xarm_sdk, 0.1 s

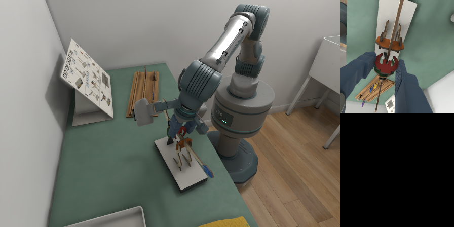R 665 181 178, 6 -32 -94, 98 -15 12, 46. Camera 923 532 649, -43 -61 -66, -82 57 0
arm.set_servo_cartesian([664.7, 181.5, 177.8, 172.9, 17.8, 79.0])
arm.set_gripper_position(437)

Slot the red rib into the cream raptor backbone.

arm.set_servo_cartesian([664.3, 181.1, 172.4, 172.9, 17.8, 79.0])
arm.set_gripper_position(406)
